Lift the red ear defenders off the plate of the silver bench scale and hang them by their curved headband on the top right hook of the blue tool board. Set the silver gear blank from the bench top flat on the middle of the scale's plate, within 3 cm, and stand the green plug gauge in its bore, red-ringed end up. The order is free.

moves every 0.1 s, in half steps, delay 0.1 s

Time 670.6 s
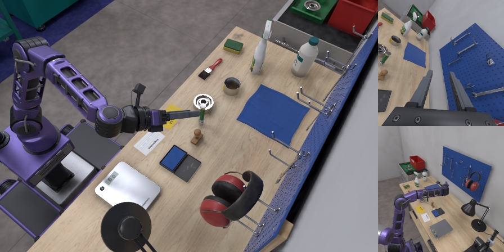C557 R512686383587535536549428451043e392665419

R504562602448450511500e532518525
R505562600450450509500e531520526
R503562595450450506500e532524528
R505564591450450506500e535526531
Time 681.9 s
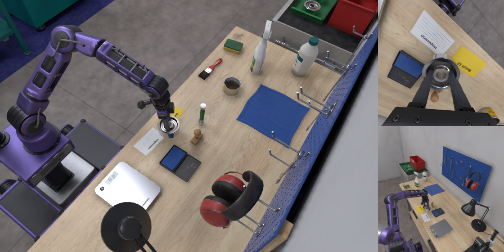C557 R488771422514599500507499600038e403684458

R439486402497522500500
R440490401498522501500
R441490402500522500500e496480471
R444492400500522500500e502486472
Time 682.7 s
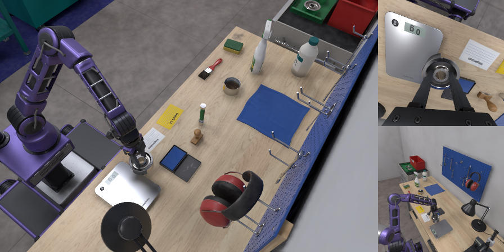C557 R462772380513599495539500592038e399675445

R461512409500518500500
R470514423498514501500
R479516439498508501500
R490516458499504498500
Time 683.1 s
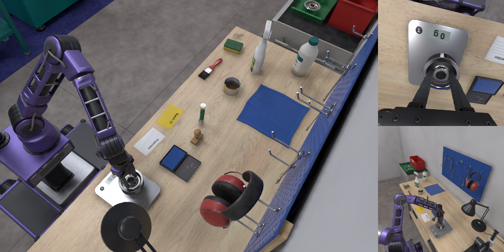C557 R454777362512599493550500587038e406676436

R495514476
R496508490
R499504496
R500502500
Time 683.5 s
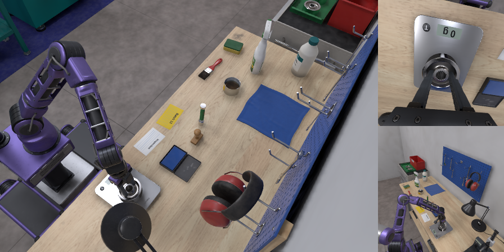C557 R453781357512599493551500586038e410678431

R498500501
hold
hold
R500492500
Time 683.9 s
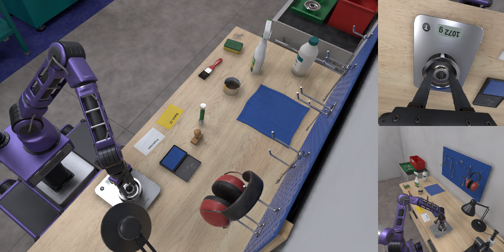C557 R453781357512599493551500586038e410678431

hold
hold
hold
R498492501
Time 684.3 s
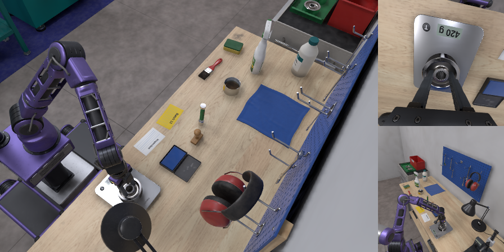C557 R453781357512599493551500586038e410678431

hold
hold
hold
R500500500500500500510
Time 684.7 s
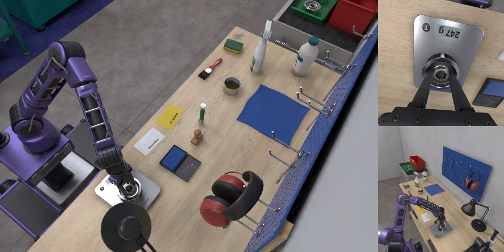C557 R453781357512599493551500586038e410678431

R500500500500500500508
hold
hold
hold
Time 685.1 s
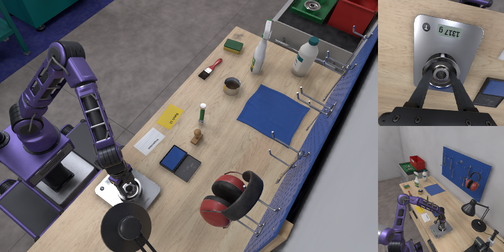C557 R453781357512599493551500586046e410678431

R500498500
R503492503
R509474511500496500500
R520454523500492500500
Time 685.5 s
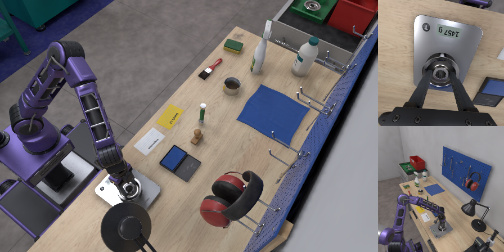C557 R454780357512599493550500586046e409678431

R534436542502488499500
R546430558502484499500e470486529
R560430572502480499500e474492534
R572436586499476498500e481498533
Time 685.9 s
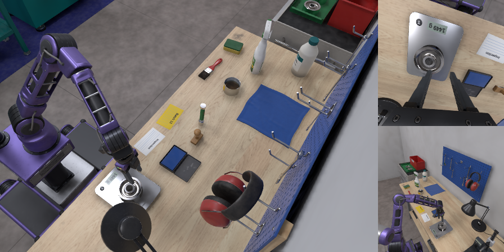C557 R462766367514599495541499591046e404674436

R576442593499476498500e488502529
R577450597500476497500e497506524
R580458598500476497500e507512520
R583464598500476497500e516518518
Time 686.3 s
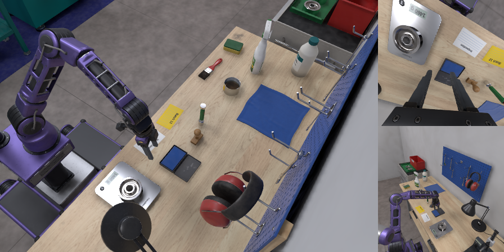C557 R479754387516599497524500597046e401675442

R584468602502476496500e523522517
R581474599502476496500e529528515
R584478602500476497500e535532512
R585484604500476497500e540540510
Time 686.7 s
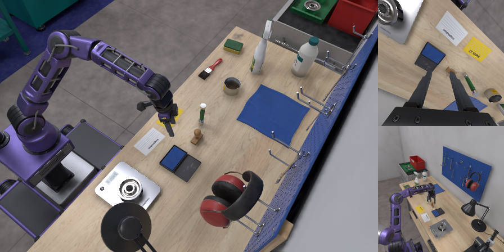C557 R497748408518598500506499600046e406680446

R584492602500478494500e546546507
R581500599500480494500e549550502
R575506589500484497500e553554497
R562510574500488497500e549552492
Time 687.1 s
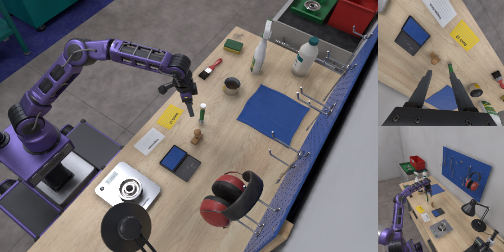C557 R515746430520598502490500600046e415690448

R543510553e533540492
R527506534503496497500e523528493
R513504515e512512495
hold
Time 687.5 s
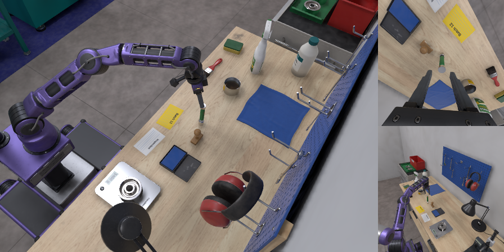C557 R524748440520598503486500599046e424699446

hold
hold
R503508500
R504518502
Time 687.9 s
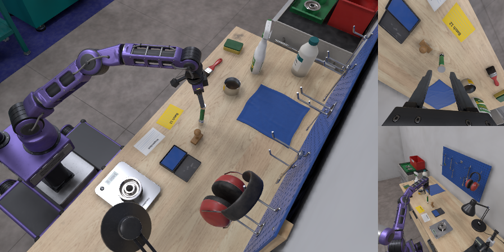C557 R524748440521598503486500599046e424699446

R505532503
R508542503
R511544504
R510542502
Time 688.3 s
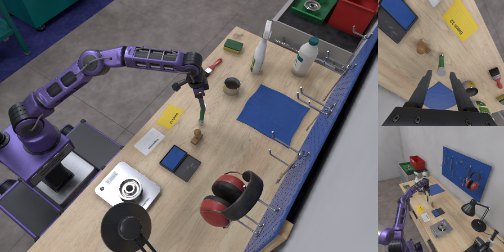C557 R525756440521598503486500599046e425701447

R506534500
R503524500
R503510500
hold
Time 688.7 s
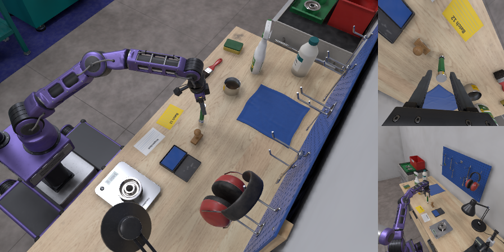C557 R527762440521598503486500599046e426704448

R500500500
R500500500500500500460
R500500500500500500460
R500500500500500500460
R500500500498500501468
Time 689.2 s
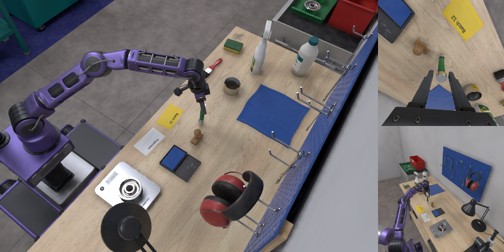C557 R527762440521598503486500599032e426704448

hold
R500500500500500500500
hold
hold
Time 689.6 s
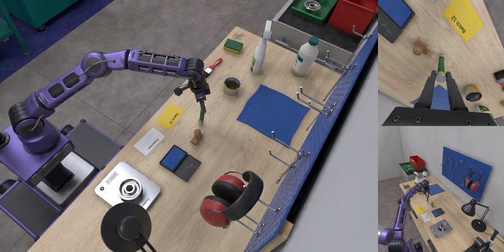C557 R527762440520598503486500599025e426704448

R492488499
R482474497500502500500
R467450492498504501500
R453436483496508501500
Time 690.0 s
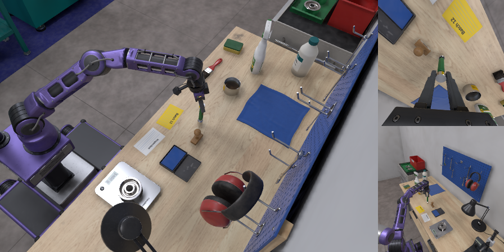C557 R525760440520598503486500599025e425702448

R437426465494512502500e450446519
R426426448491518505500
R420436432490522506500
R419448419487524506500
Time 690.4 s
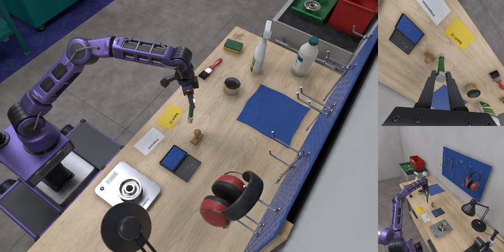C557 R512745433518598497495504600025e414691452

R420460408487524506500
R420470402486526505500e456468504
R423480397486526505500e461476507
R425488396487524503500e469480504
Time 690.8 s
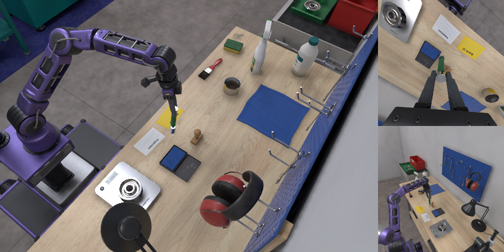C557 R495737415513598485513513598025e403681453

R427496392486524502500
R428502393484526503500
R429510395484526503500
R433518396484524500500e494500505
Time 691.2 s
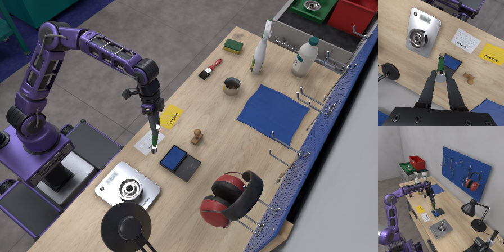C557 R478736393508596474530523593025e397677453

R438524408486520499500e501504507
R447528421487518501500e507506505
R458530436490514501500e510506502
R468530451494510500500e510506499
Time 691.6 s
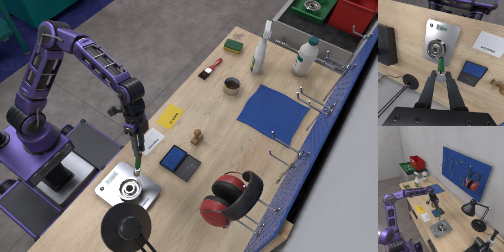C557 R465741373503593464544531584025e396677454

R478524466497504500500
R486516481
R493508492498500501500
hold
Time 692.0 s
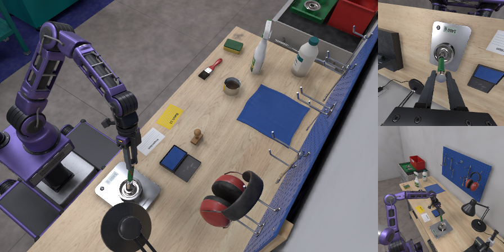C557 R459746365501592461547533581025e398678453

hold
hold
R501508502
R501516504
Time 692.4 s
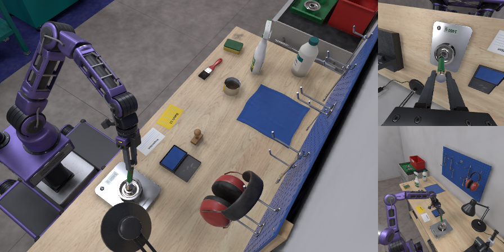C557 R459747365501592461547534581025e398678453

R500514503
R501508502
R501504502
R503502503
